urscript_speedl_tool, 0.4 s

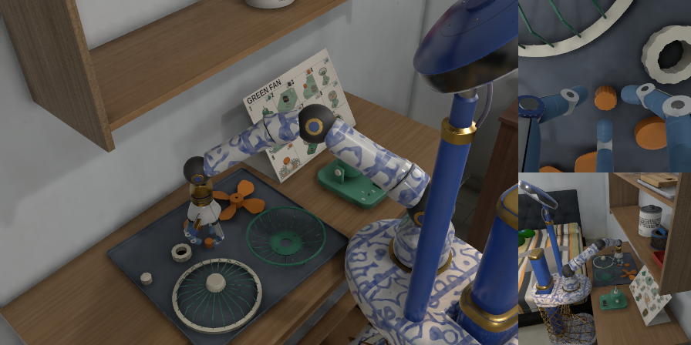R -194 1155 1067, 1 100 -1, -74 1 68, 40, tips 0 -28 146, 25 14 146, -24 14 146. Base. Camera 1190, -3 65 76, 100 4 0

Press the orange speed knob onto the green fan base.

speedl(in_tool([0.001, 0.003, 0.018, 0.00, 0.00, 0.00]), a=5)
rq_move(199)
set_thumb([0.000, 0.009, -0.003])
set_index([-0.007, -0.003, -0.003])
set_middle([0.009, -0.005, -0.003])
set_base([0.000, 0.000, 0.000])
